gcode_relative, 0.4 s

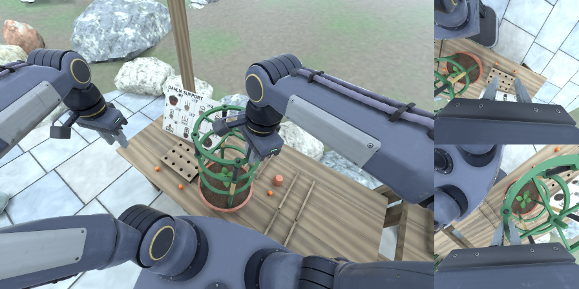R 296 4 512, 0 0 -100, 77 64 0, 11. L 249 381 494, 0 0 -100, 0 100 0, 36. Base. Camera 41 21 900, 56 16 -81, 28 -96 0

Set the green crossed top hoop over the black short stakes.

T1 G91 G1 X0.3 Y-0.5 Z-9.4 A0.0 B0.0 C0.0 S0.0
